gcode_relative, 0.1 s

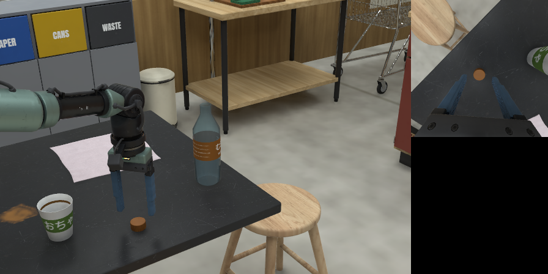R 446 92 52, 0 0 -100, -100 3 0, 60. Camera 823 -746 640, -23 87 -43, 97 24 -3

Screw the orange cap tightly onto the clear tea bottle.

G91 G1 X0.5 Y0.6 Z-10.9
